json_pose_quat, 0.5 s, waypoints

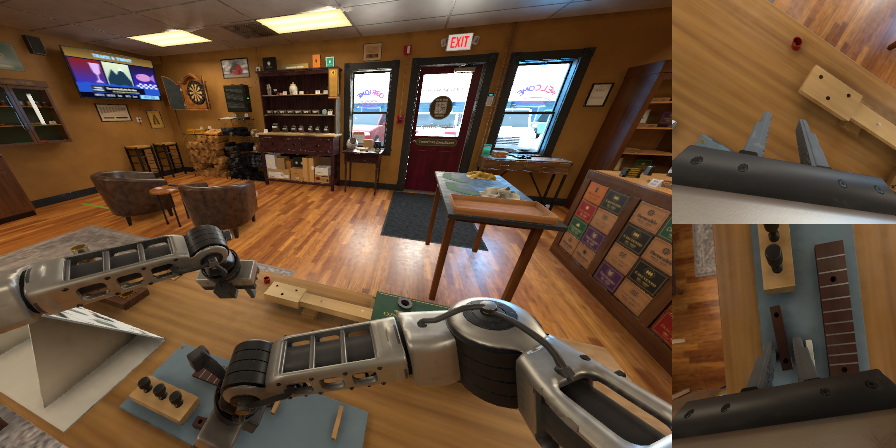R 286 244 27, 1 43 -90, 100 -2 0, 25. L 508 321 112, 41 8 -91, 21 -98 0, 35. Base. Camera 130 17 514, 88 16 -44, 18 -98 0
{"right": {"position": [0.286, 0.244, 0.027], "rotation": [0.155, -0.698, -0.681, -0.158], "gripper": 0.025}, "left": {"position": [0.508, 0.321, 0.112], "rotation": [0.020, -0.972, -0.102, -0.212], "gripper": 0.035}, "base": [0.000, 0.000, 0.000]}

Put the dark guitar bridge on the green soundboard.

{"right": {"position": [0.286, 0.245, 0.026], "rotation": [0.152, -0.697, -0.682, -0.162], "gripper": 0.019}}
